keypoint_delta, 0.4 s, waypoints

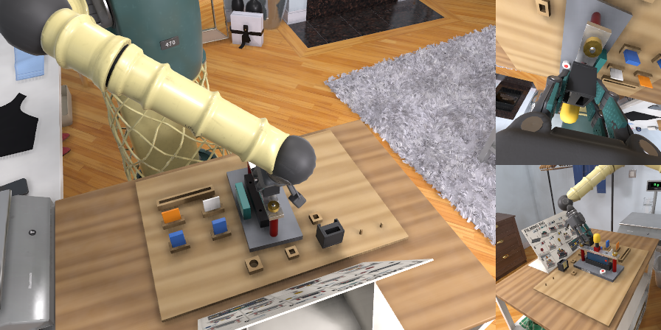R 19 696 615, -15 82 55, -96 0 -27, 39. Base. Camera 894, -3 73 69, 100 4 0

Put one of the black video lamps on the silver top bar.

R499502500463500489538500510 B500500500
